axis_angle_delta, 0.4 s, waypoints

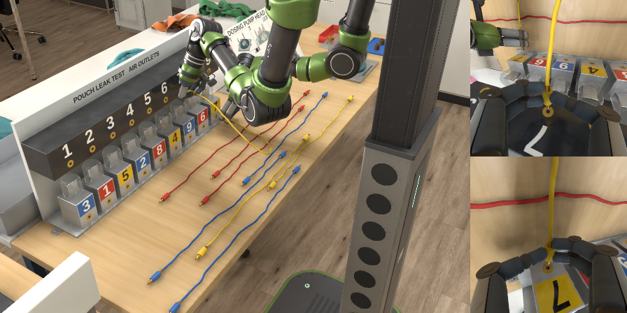R 527 -171 28, 27 34 -90, -15 94 31, 5, tips 0 -10 126, 12 12 130, -12 12 131. L 548 -16 203, 28 -32 -90, 11 95 -31, 5, tips 0 10 125, 12 -12 130, -12 -13 131. Base. Camera -337 1098 971, 45 -68 -58, -85 -53 -2

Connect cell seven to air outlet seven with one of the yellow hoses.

right position: 2.1 0.0 0.1; rotation: 0.11 -0.86 -0.49 1.1; gripper: 0.0; thumb: 0.0 2.1 -1.7; index: 0.0 -2.1 -1.3; middle: 0.0 -2.1 -1.5
left position: 2.1 0.1 0.0; rotation: 0.10 0.86 -0.50 0.7; gripper: 0.0; thumb: 0.0 -2.0 -1.5; index: 0.0 1.9 -1.3; middle: 0.0 2.1 -1.4
